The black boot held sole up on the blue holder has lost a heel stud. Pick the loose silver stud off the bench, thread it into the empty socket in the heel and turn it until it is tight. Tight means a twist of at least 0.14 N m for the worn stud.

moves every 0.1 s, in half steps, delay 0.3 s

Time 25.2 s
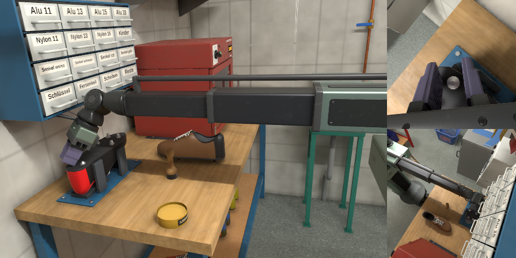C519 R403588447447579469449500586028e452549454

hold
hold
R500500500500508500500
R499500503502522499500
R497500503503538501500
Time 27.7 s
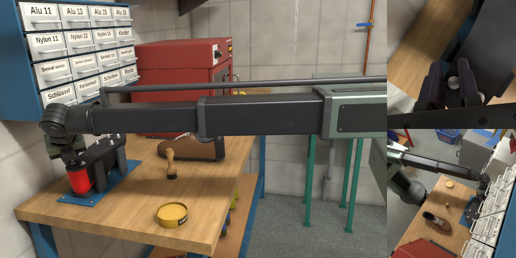C519 R404588452480579558592494540031e439549420

R497498499500478500500
R497498497502462499500
R496498495503448501500
R495498493502440504500
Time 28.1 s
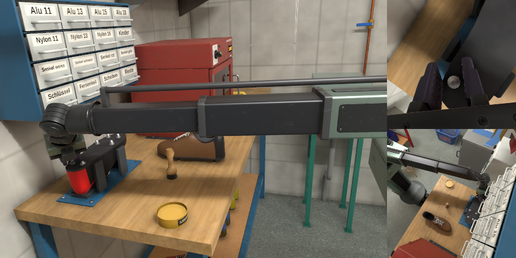C519 R404588452477579557590494544028e441549421

R495498493499436503500
R496498495499436503500
R498498494499436503500
R497500493499436503500
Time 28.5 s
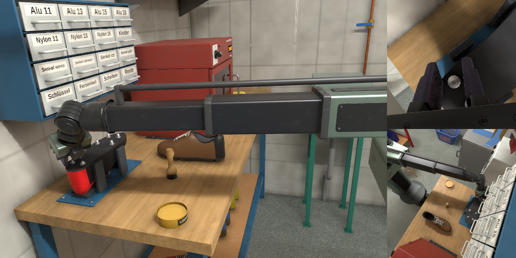C519 R403587451459578547570494572028e448549424

R497500493496436502500
R500502494496436500500
R501500493496436500500
R501500493496436500500
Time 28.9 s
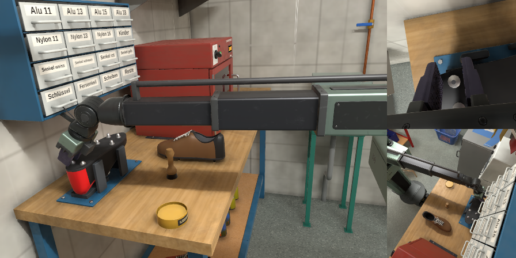C519 R402587449441578522528495596028e456549434

R501502493495436498500
R501502493497442497500
R500502496497458497500
R501500497498474496500
